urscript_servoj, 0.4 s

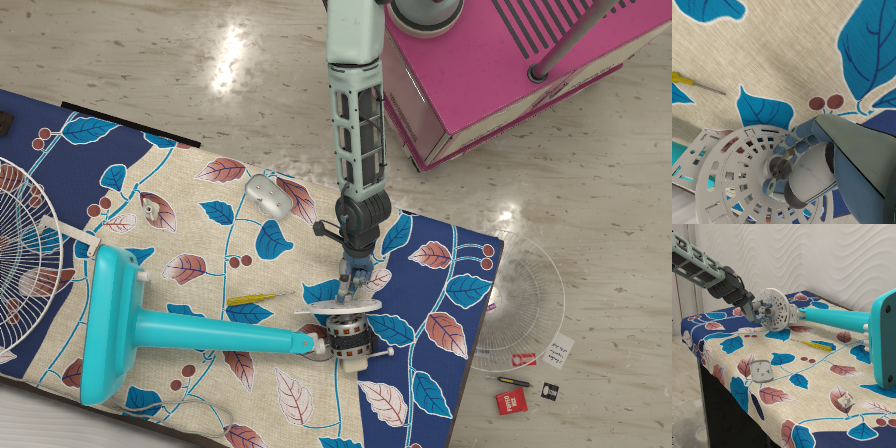R joints -15 33 40 103 -65 13 -122, 788 478 82, 65 74 -17, -21 -3 -98, 26, tips 13 20 104, 20 58 105, 3 59 105, -9 36 47, -18 35 43. Camera 784 449 1352, -4 -9 -100, -88 47 0
servoj([-0.2683, 0.5732, 0.7057, 1.8017, -1.1321, 0.2266, -2.1330])
rq_move(174)
set_thumb([0.013, 0.020, 0.104])
set_index([0.020, 0.058, 0.105])
set_middle([0.003, 0.059, 0.105])
set_ring([-0.009, 0.036, 0.047])
set_little([-0.018, 0.035, 0.043])

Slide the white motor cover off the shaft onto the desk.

servoj([-0.2503, 0.5514, 0.7084, 1.8319, -1.1308, 0.2108, -2.1312])
rq_move(221)
set_thumb([0.016, 0.054, 0.089])
set_index([0.018, 0.039, 0.099])
set_middle([0.004, 0.039, 0.097])
set_ring([-0.009, 0.036, 0.046])
set_little([-0.018, 0.036, 0.043])
